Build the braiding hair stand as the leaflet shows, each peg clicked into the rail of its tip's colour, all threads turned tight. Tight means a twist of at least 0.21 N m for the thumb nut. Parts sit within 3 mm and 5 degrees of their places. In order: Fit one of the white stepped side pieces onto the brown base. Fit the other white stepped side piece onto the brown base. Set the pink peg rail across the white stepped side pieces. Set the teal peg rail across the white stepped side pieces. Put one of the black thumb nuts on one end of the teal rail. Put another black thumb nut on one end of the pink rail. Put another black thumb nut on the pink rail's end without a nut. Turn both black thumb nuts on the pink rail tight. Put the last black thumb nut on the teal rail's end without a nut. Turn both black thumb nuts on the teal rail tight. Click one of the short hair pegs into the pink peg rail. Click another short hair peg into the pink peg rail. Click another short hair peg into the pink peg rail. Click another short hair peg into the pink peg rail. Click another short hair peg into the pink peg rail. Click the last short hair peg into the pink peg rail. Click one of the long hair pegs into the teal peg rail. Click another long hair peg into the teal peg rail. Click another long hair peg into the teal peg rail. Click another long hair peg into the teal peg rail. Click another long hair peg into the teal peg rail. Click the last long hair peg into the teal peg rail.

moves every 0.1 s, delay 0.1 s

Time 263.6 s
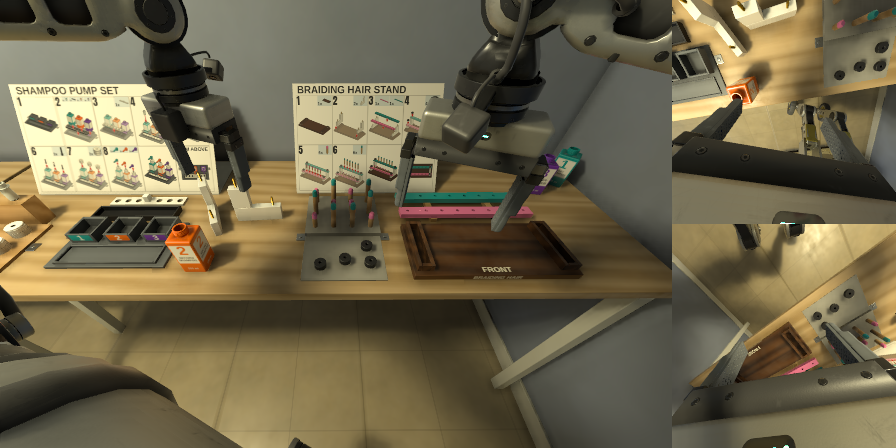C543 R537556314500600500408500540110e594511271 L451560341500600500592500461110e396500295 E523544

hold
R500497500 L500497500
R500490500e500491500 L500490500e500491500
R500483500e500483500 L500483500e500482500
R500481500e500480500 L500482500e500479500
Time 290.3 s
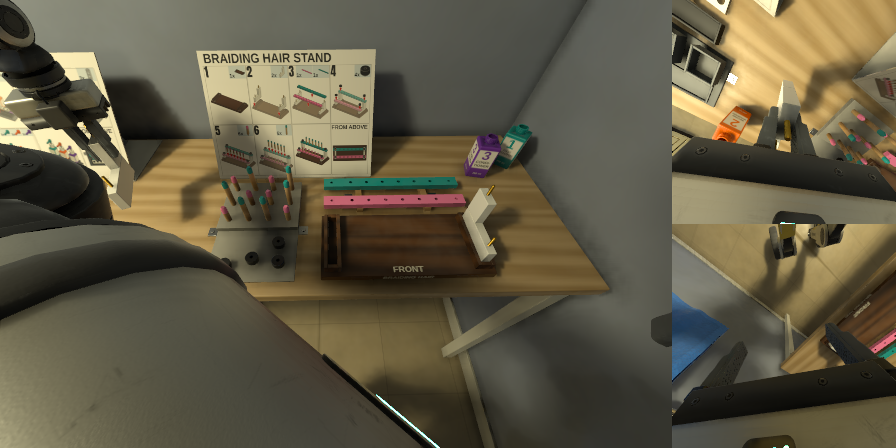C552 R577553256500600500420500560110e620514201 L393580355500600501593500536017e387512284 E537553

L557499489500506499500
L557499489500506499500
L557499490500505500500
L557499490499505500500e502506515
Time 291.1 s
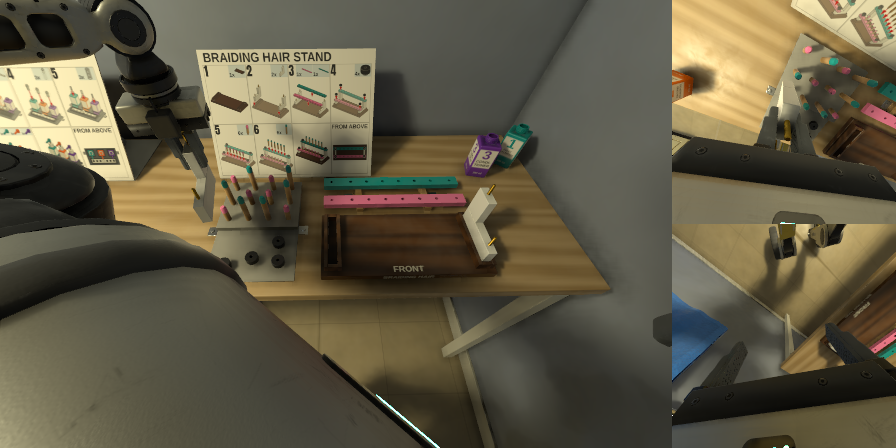C552 R577552256500600500420500560110e620514200 L442579346500600501598500520017e390515296 E537553

L556499490500505500500
L556499490500505500500
L556499490500505500500
L556499489499505499500
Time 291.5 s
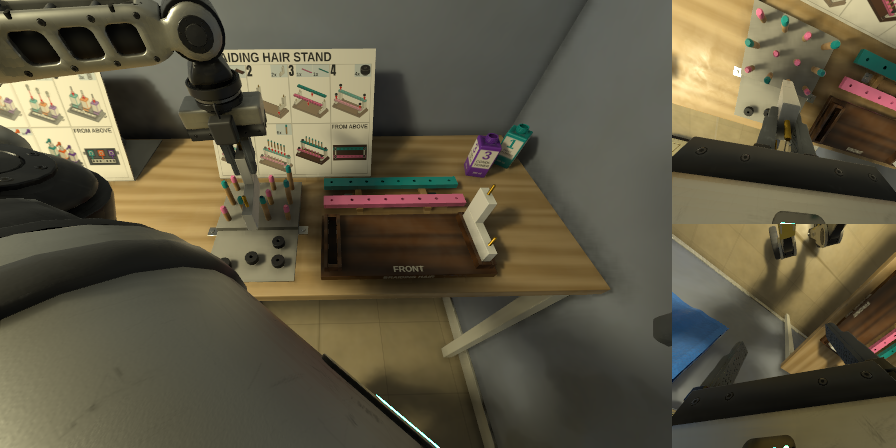C552 R577552256500600500420500560110e620514200 L466578341499600501599500513017e399525314 E537553

L556499489499506499500
L556501490500506500500e548527541
L554507491501505500500
L545519492500504500500
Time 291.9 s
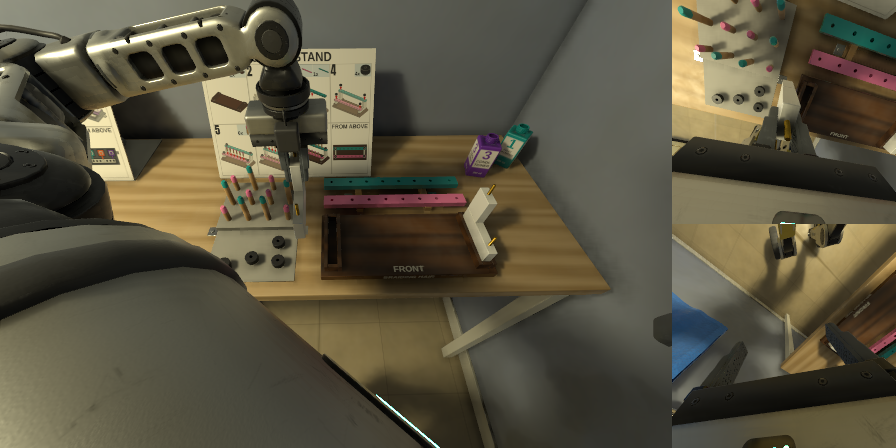C552 R577552256500600500420500560110e620514200 L490579337500600501600500505017e419537331 E537553

L533531493500503499500
L519533496500502499500
L507529498
L501518500
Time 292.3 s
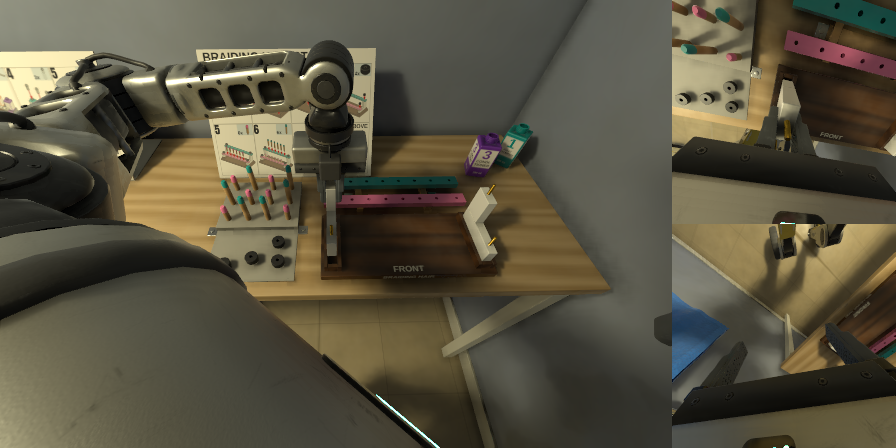C552 R577552256500600500420500560110e620514200 L499593335500600501600500502017e427544334 E537553

L500509500
hold
hold
hold
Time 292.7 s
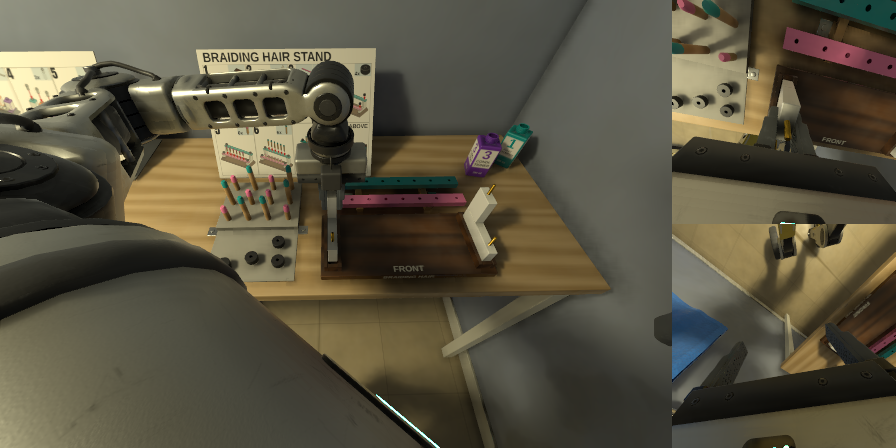C552 R577552256500600500420500560110e620514200 L499595335500600501600500502017e427545334 E537553

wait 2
L500500499
L500502499
L499504499
L499505499
L500505500
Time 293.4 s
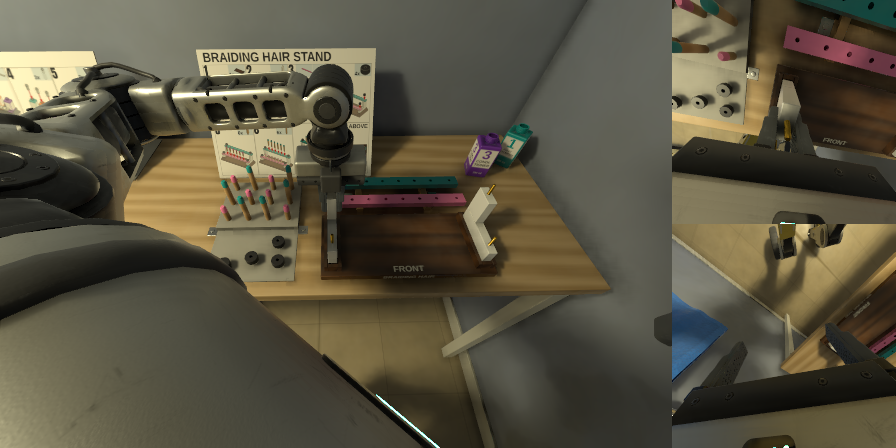C552 R577552256500600500420500560110e620514200 L499596335500600500600500502017e427545334 E537553

L500506500
L500506500
L500505500
L500505500
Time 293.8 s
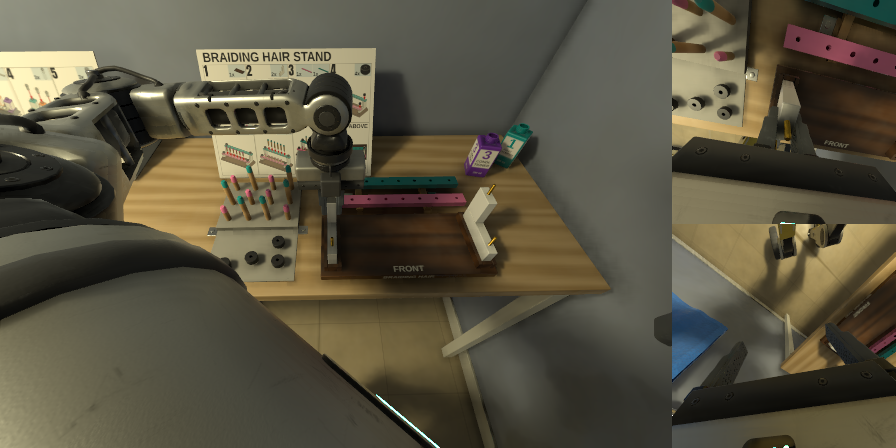C552 R577552256500600500420500560110e620514200 L499599335500600501600500502017e427546333 E537553

L500506500
L500505500
hold
hold
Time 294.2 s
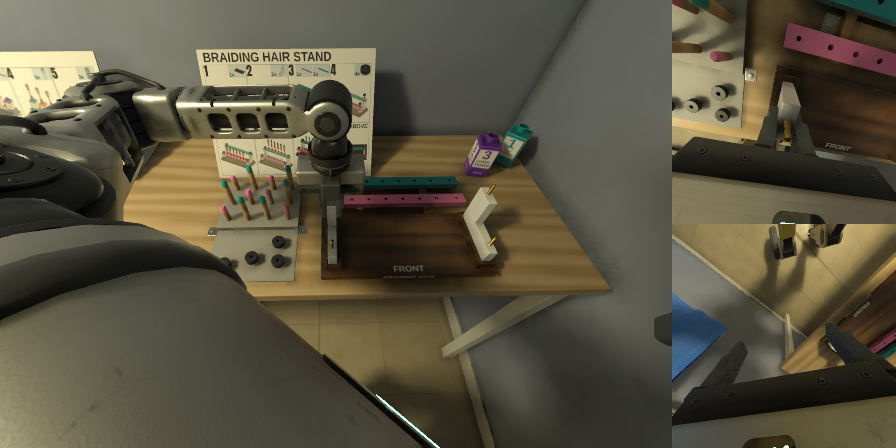C552 R577552256500600500420500560110e620514201 L499600335500600501600500502017e427547333 E537553

L500501500500500500523
hold
hold
hold
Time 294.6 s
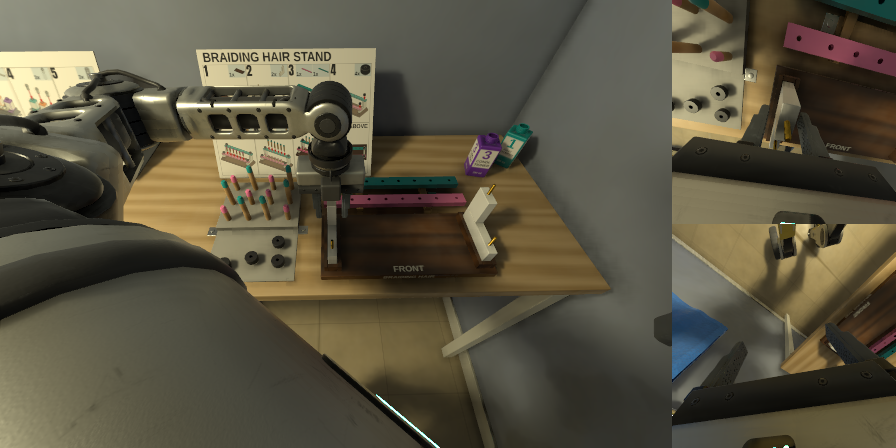C552 R577552256500600500420500560110e620514200 L499600335500600501600500502040e427547333 E537553

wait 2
L500487500
L500474500
L502462501500503500500
L506458504500507500506
